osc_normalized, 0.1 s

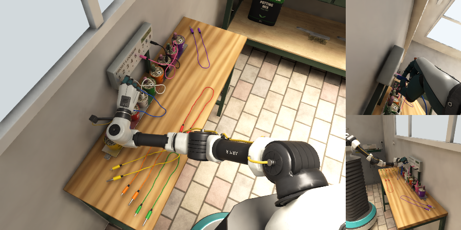R 371 -699 198, -23 -87 -45, -28 -38 88, 0, tips 18 35 106, 19 56 108, 6 45 62, -10 44 55, -22 42 50. Base. Camera 313 -18 1064, -9 -50 -86, -98 18 -1

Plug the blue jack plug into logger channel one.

[0.007, -0.002, 0.001, 0.000, 0.000, 0.000, 1.00, 0.003, 0.016, -0.010, 0.003, -0.013, -0.010, 0.000, 0.000, 0.000, 0.000, 0.000, 0.000, 0.000, 0.000, 0.000, 0.000, 0.000, 0.000]
